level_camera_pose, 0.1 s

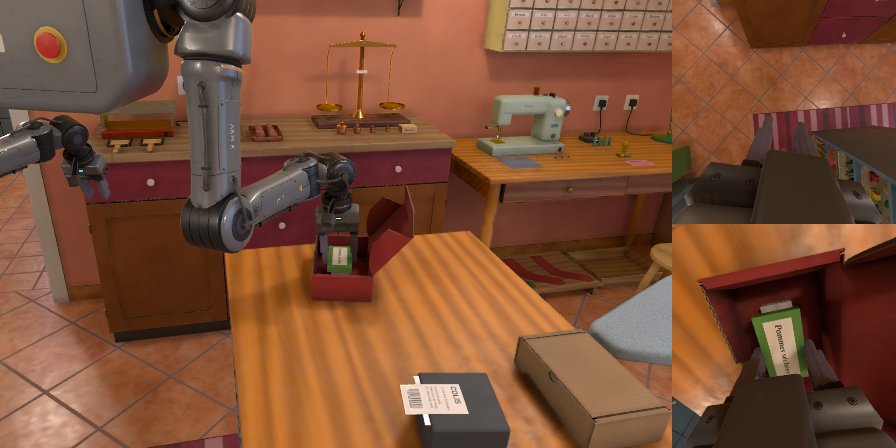R 23 570 1068, 7 100 0, 100 -7 -3, 56. L -627 522 1308, 1 90 43, 100 0 -2, 32. Base. Camera 624, 1 42 91, 100 -2 0
R506642517507600500600493497056 L343631577501590543600500498032 B500500500

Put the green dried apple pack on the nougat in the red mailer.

R506643517507600500600493497070
